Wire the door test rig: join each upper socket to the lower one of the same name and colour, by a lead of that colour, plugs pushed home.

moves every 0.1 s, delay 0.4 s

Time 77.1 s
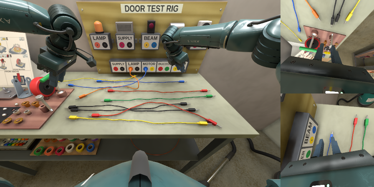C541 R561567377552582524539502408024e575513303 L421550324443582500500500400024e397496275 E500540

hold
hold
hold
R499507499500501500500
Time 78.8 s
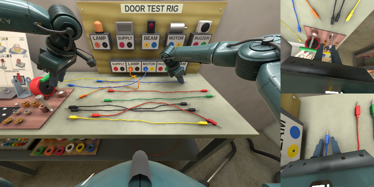C541 R564585376556582514525500403024e573522306 L421550324443582500500500400024e397495275 E500540

hold
hold
R499490500500498500500 L501505505500497501500
R498481499500495500500e504485494 L502510510500494501500
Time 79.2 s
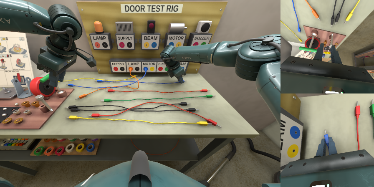C541 R564585376556582514525500403012e573522306 L421550324443582500500500400024e397495275 E500540

R498479498500489501500 L502514515500491500500
R499483496500484500500 L503518518500489500500
R500485495500481500500 L504521521500487500500
R500486495500481500500 L503522521500486500500
R500486494500481500500 L502522519501487500500
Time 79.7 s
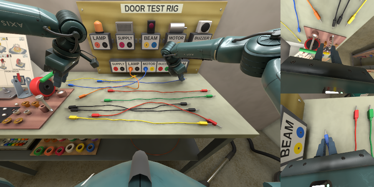C541 R564580376555582517531500405011e574519305 L422553327443582496506500400024e399496277 E500540

R501487493500481500500 L502521516501488500500
R502487492499481500500 L502519510500490500500
R502488491499481500500 L502517506500493500500
R502488491500481500500 L500513503501496500500
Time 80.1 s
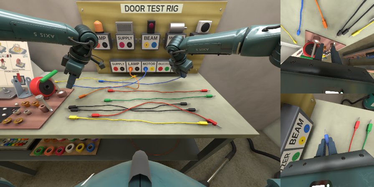C541 R564573374547582532556500417011e583512300 L423562336445582485526499403024e406501287 E500540

R503488493500481500500 L500508500
R505491498500481500500 L500504499
R506496504500481500500 L500501500500500500500
R505502509500481500500e514505491
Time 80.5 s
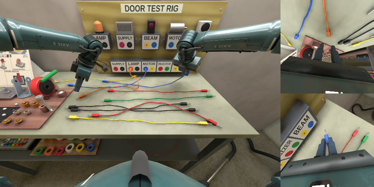C541 R564567370536582544578500437011e594509293 L424570341447582478539500408024e410506293 E500540

R503506512500481500500
R501507514500481500500
R501509514500482500500
R500509514500483500500
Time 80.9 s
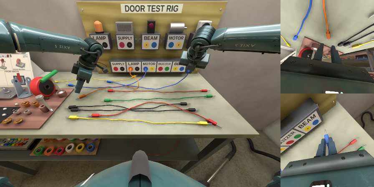C541 R566564370522582553593500462011e604510286 L424572341447582478539500408024e410507294 E500540

R500508513500485500500
R500507511500491500500
R500505508
R499503504
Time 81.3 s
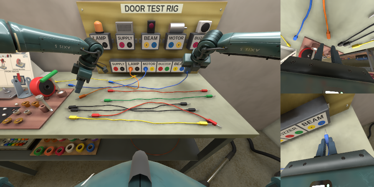C541 R567567375508582557599500486011e608514285 L424572341447582478539500408024e410507294 E500540

hold
R500500500
hold
hold
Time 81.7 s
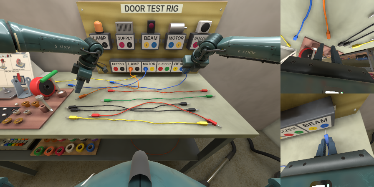C541 R567571380500582557600500500011e608517286 L424572341447582478539500408024e410507294 E500540

R501500502500499500500 L499508500500498500500
R501500504 L498516499500495500500e502505504
R500501505 L497520499500494500500
R500500504 L498520499500494500500
R500500505 L499519499500495500500
R500500506 L500516499500496500500
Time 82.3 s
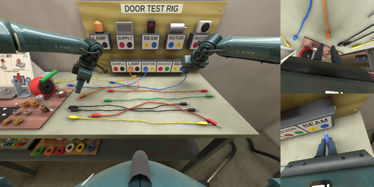C541 R567571380500582557600500500011e608517286 L424572341447582478540500408024e410508294 E500540

R500500509 L500510500
R500500510 L500508500
R500501508501500500500 L500509500
hold
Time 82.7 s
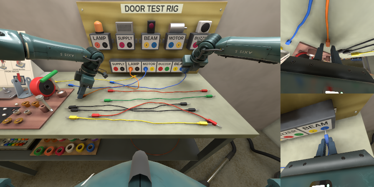C541 R567571383500582557600500501011e607518288 L423582340450582473548500412024e410512297 E500540

hold
R500501507502499500500
R500502509
R500501507502500500500
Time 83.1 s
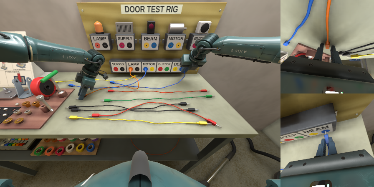C541 R567571386500582557600500501011e605518290 L423583341450582472550501413024e411513298 E500540

hold
hold
R500501506 L502504502
R500501508 L504501503
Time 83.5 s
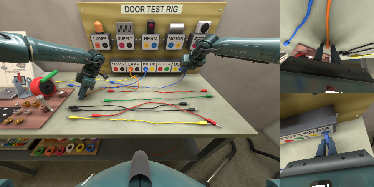C541 R567571387499581558600500502011e605519290 L423583341450582472550501413024e411513298 E500540

R500502511503500500500 L506501504
R500503514506500500500 L505502503500501499476
R500503514 L503503503
R501503514 L501503502499500500500
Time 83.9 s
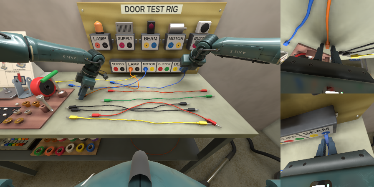C541 R567571387499581559600500501011e605519291 L423583341450582472550501413024e411513298 E500540

R501502514500499500500
R500501513496499500500
R500502513497500500500
R500503514502500500500
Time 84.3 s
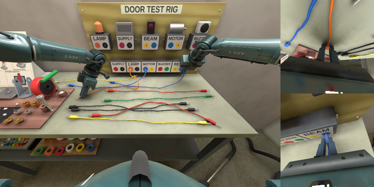C541 R567571388499580560600500501011e604519291 L425583342450582472549501413014e412513299 E500540

R500503515506500500500
R500504516508500500500 L500503502
R500504516508499501500
hold
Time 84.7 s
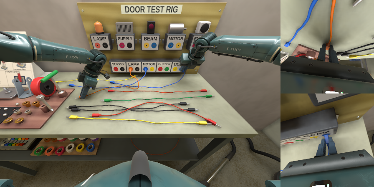C541 R567571389499584554600500502011e602519293 L425583342450582472549500413011e413513299 E500540

R500504516505500500500
hold
hold
R500502508502500500500 L501493503500502500500
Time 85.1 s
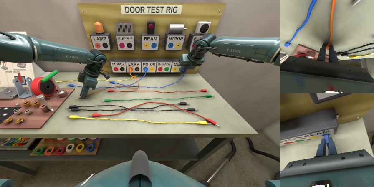C540 R567571390499582557600500502011e603520293 L425583342450582472549500413011e413514299 E500540

R500500501500501500513e501495497 L502482503500505500500
R500500500e500495498 L503476500500510500500
R499500500 L503475495500515500500
L502476491500518500500
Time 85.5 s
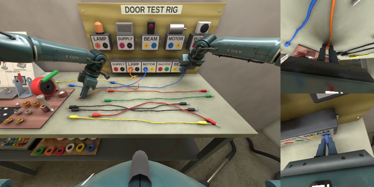C540 R567571390499582558600500502011e603520293 L425583342450582472549500413011e413514299 E500540

R500498498 L501478488499518500500
R501493495 L501479487499518500500
R501488491 L501479488500518500500
R504486485500504501500 L502478492500518500500e490485482
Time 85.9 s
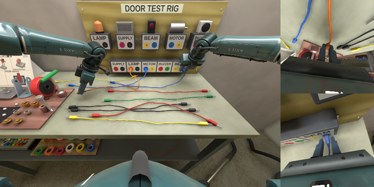C541 R567571388500582557600500501024e603518291 L426575341447582478539500408011e411507294 E500540

R507488482500510500500 L504477496500518499500e493486483
R508492484500513500500 L506477502500518500500
R508495487500515500500 L506478507500518500500
R508498488499516500500 L507480511499518500500
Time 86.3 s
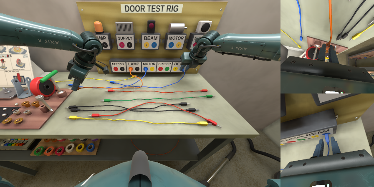C541 R567568386500582558600500501024e604517289 L426564335442582495509500400011e405501287 E500540

R508499488499516500500 L507481512500519500500
R508499489500516500500 L507482514500518500500
R508500488500516500500 L508482516500518500500
R508500489500516500500 L508483517500519500500
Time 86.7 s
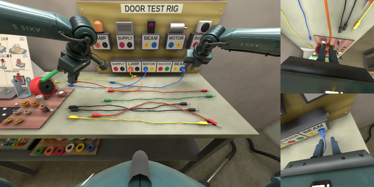C541 R570564380508582557599500486024e607513286 L428555335443582509485500401011e403496281 E500540

R509500489500516500500 L507484517501519499500
R508501488500515500500 L507485517500518499500
R508501488500515500500 L507485518500518500500
R509501489500516500500e494493501 L507486519500518500500e499499498
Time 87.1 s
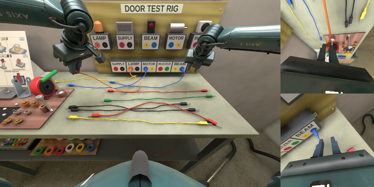C541 R574564374523582553592500460024e606511285 L432546341448582526455499411011e402495279 E500540

R509501489499516500500 L507487520500518500500
R509501489499516500500 L506488521500518500500
R509502489500516500500 L506489522501519500500
R508502489500516500500 L506490522501519500500
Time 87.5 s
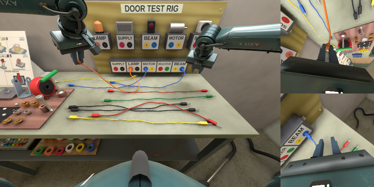C541 R578564369534582546579501439024e605509285 L435539349458582539431500427011e401495278 E500540

R508501488500516500500 L505493522500518500500
R509502488500516500500 L504495524500518499500
R509503489500515500500 L504497524500519499500
R509503489499515500500 L503500524500519500500
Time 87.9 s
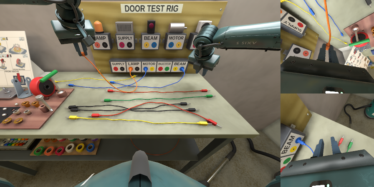C541 R581564365543582537565500424024e603507286 L437534357469582548416500446011e400496278 E500540

R508503489499516500500 L503504523500518500500
R508504490500516499500 L502507521501515500500
R507506490500515500500 L500508518501511500500
R507508491500516500500 L500507513500507500500
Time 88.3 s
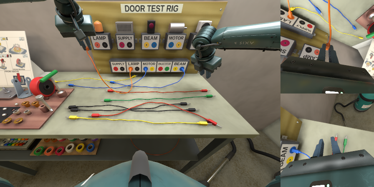C541 R585565359552582525542501409024e602507286 L440531368486582555403500475011e400499281 E500540

R505511493500515500500 L501505509
R502511497500510500500 L501503505
R501509499500506500500 L500501501
R500506500
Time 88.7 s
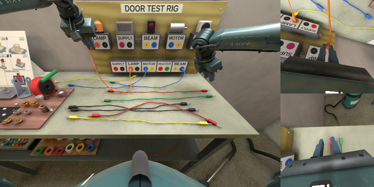C541 R589567355556582511519500402024e601508288 L441533377498582558400500497011e400504285 E500540

hold
hold
hold
hold
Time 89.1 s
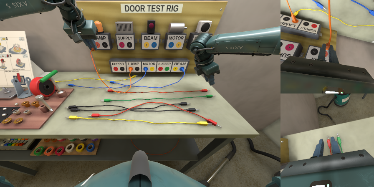C541 R590571353557582502504500400024e599510290 L441535380500582557400500500011e400505286 E500540

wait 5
R498506500 L501498504
R496512500 L501496508501501500500
R496518501500501500500 L501496510
R496520501 L501497510
R498518501e496505505 L501499508
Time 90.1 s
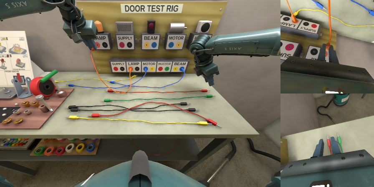C541 R590572353557582501502500400024e599510290 L441535380500582557400500499011e400505286 E500540

R499516500 L500500507e506498503
R499511500 L499500509
R500507500 L500500511501500500500
L500501508
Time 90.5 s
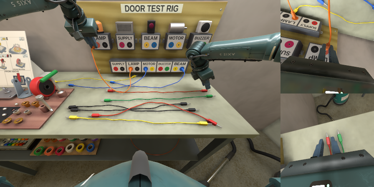C541 R589579353557582501501500400024e598513293 L441533383500582558400500500011e403505289 E500540

hold
hold
hold
R500501500500500500476 L500501506501500500500
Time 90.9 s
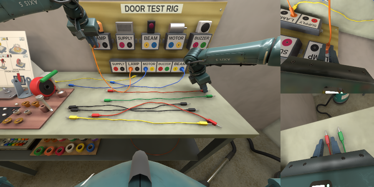C541 R588584353557582501501500400024e597515294 L441533387500582558400500500011e406505291 E500540

L500502510502500500500
L500502513503500500500
L500503515504501500500
R500502502 L499503516503501500500
L500503515501500500500
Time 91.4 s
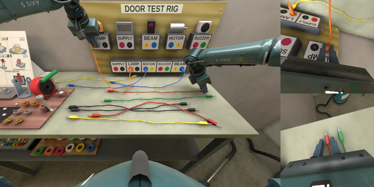C541 R588584353557582501501500400021e597515294 L441533388500581558400500500011e407506291 E500540

L500504516502500500500
L500505516505500500500
hold
hold
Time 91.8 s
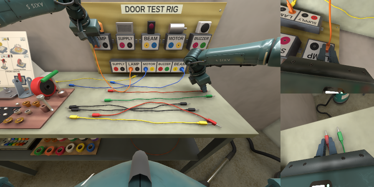C541 R588584353557582501501501400011e598515294 L441533391500581559400500501011e408507293 E500540

hold
hold
R500503504
R500505505
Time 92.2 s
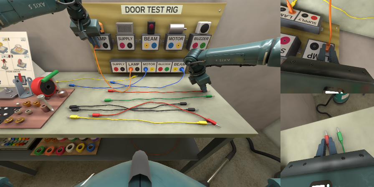C540 R588584354557582501501501400011e597515295 L441533391500581558400499500011e409507294 E500540

R500505505
R501504505
R501504504
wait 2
R500504503499500500513
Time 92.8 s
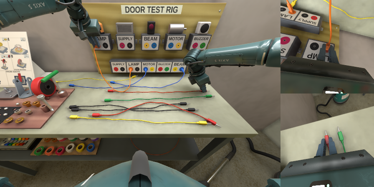C540 R588584354557582501501501400011e597515295 L441533391500581558400499500011e409507294 E500540

hold
hold
hold
hold
hold
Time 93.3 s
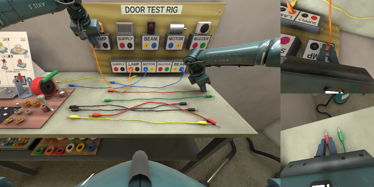C540 R588584354557582501501500400016e597515295 L441533391500581558400499500011e409507294 E500540

R501502503 L500502509502500499500
R501501503 L500501502500500499513
R500500502 L500500501500500500500
R500498500
R500496500 L500500499
R500496500 L500498498
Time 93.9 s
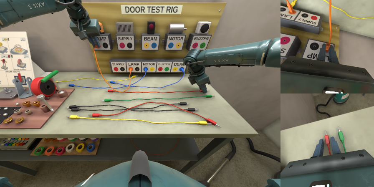C541 R589585354557582501501500400024e597515295 L441533391500581558400500500011e409507294 E500540

R499496500 L500491493
R500495500 L500485486500499500500
R500494500 L499487476500492500500
R500495500 L498495470500486500500
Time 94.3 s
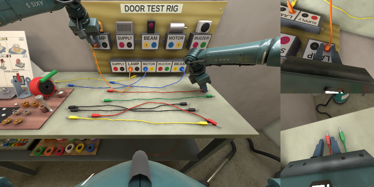C541 R589584354557582501501500400024e597515294 L441533390500582558400500500024e408506292 E500540

R500495500 L498502470500482500500
R500494500 L498506472499481500500e497487488
R500494500 L498509473499481500500
R500494500 L499510473500481500500
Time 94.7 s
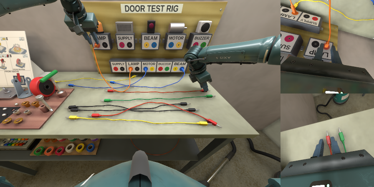C541 R589582354557582501501500400024e597514294 L441529386499581558400500498024e406503289 E500540

R500494500 L498511474500480500500
R500495500 L498511474499480500500
R500496500 L499511474499481500500
R500496500 L498511474500481500500
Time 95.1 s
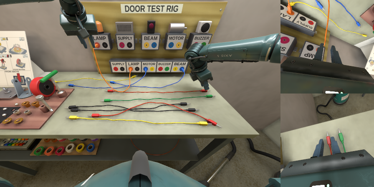C541 R588580354557582501501500400024e597513293 L440531371482581555405500468024e403498283 E500540

R500495500 L498512474500481500500
R500496500 L499511474499481500500e506494498
R500496500 L499511475499481500500e507494498
R500496500 L499511475500481500500e506495499
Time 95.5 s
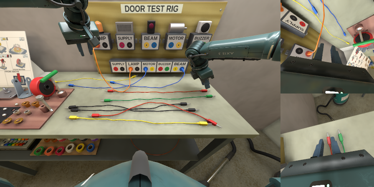C541 R589577354557582501501500400024e597512293 L439536360466581547418500442024e404496281 E500540

R500496500 L498512474500480500500
R500497500 L498511474500481500500
R500498500 L498511474500481500500
R500498500 L498511474499481500500
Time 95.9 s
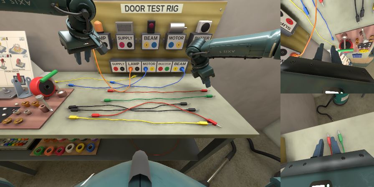C541 R589575354557582501501500400024e597511292 L439540348454582536438500421024e406493280 E500540

R500498500 L498512475499481500500
R500498500 L498511476500482500500
L499508480500487500500
R500499500 L499506486500493499500e499497497
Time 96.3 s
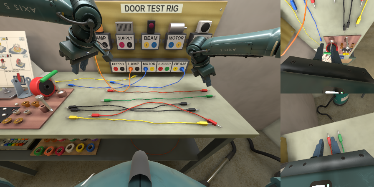C541 R589574354557582501501500400024e597511292 L438545339447581523460500408024e407492280 E500540

R500499500 L500503493e500498497
L500501498500499500500
hold
L500500500
